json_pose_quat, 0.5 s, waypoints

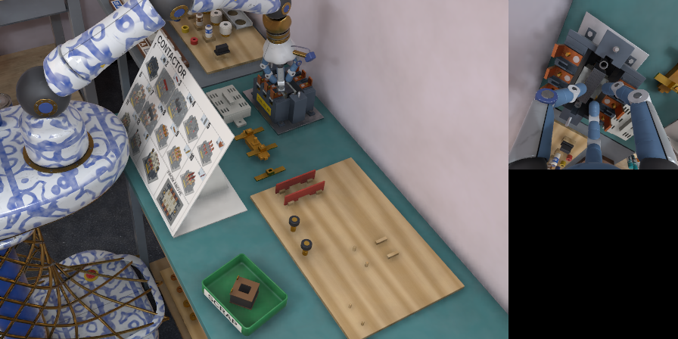R 673 20 946, 15 -1 -99, -99 -3 -15, 28, tips 0 -20 146, 19 13 147, -19 13 148. Base. Camera -57 -1099 2006, 35 59 -73, 88 -47 4
{"arm": {"position": [0.673, 0.020, 0.946], "rotation": [0.050, -0.716, 0.694, -0.056], "gripper": 0.028, "thumb": [0.000, -0.020, 0.146], "index": [0.019, 0.013, 0.147], "middle": [-0.019, 0.013, 0.148]}, "base": [0.000, 0.000, 0.000]}

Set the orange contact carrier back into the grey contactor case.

{"arm": {"position": [0.659, 0.009, 0.991], "rotation": [0.054, -0.596, 0.800, -0.042], "gripper": 0.024, "index": [0.018, 0.011, 0.146], "middle": [-0.017, 0.010, 0.147]}}
